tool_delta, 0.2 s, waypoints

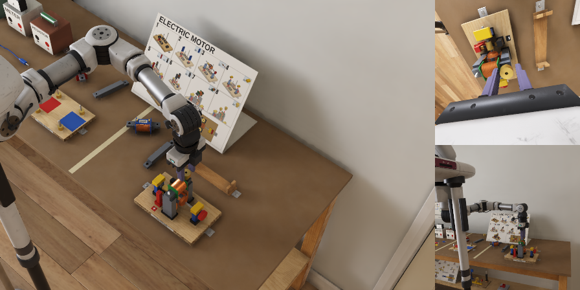R -20 1328 984, 1 100 0, 65 -1 76, 34. Base. Camera 2277, 4 77 63, 100 -5 0

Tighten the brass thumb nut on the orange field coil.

R500500500499501439500
